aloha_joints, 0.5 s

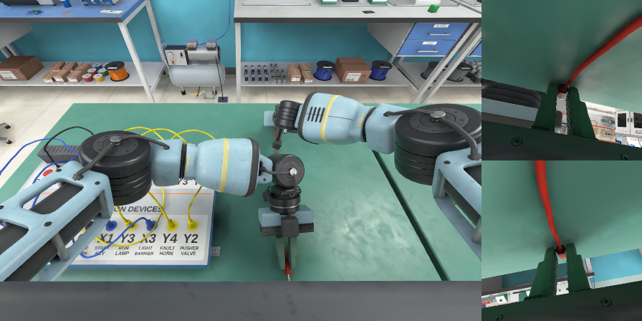R joints 103 12 -116 54 -131 36 -105, 755 -130 866, 73 2 -68, -2 100 0, 12. L joints 95 -4 -104 76 -55 80 78, 272 -104 866, -72 -6 -69, 9 -100 0, 13. Torso joints 455. Base. Head 0 51. Camera 160 0 1365, 63 0 -78, 0 -100 0
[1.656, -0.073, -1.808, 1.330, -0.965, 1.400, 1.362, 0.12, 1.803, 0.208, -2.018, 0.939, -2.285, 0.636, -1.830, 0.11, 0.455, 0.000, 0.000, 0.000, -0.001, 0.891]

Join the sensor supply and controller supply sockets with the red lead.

[1.685, -0.067, -1.791, 1.344, -0.960, 1.412, 1.364, 0.00, 1.836, 0.238, -2.011, 1.017, -2.288, 0.685, -1.797, 0.00, 0.455, 0.000, 0.000, 0.000, -0.001, 0.891]
